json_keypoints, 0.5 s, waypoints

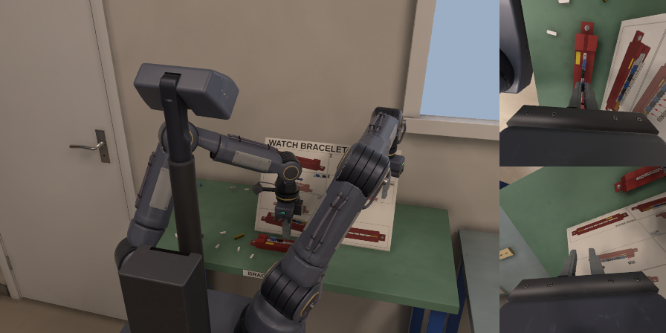R 441 -379 181, 0 0 -100, 26 97 0, 23. L 349 -130 59, 0 0 -100, 100 0 0, 5. Base. Camera -766 -379 887, 84 27 -47, 29 -96 -3
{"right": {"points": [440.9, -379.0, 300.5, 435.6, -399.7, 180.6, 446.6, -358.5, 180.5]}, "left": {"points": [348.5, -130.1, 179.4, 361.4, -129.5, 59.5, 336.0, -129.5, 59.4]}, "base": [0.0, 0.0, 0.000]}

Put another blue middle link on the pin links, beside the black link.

{"right": {"points": [440.8, -378.2, 300.5, 435.4, -399.1, 180.6, 446.5, -357.8, 180.5]}, "left": {"points": [347.5, -129.1, 175.5, 357.8, -128.5, 55.5, 337.5, -128.5, 55.5]}}
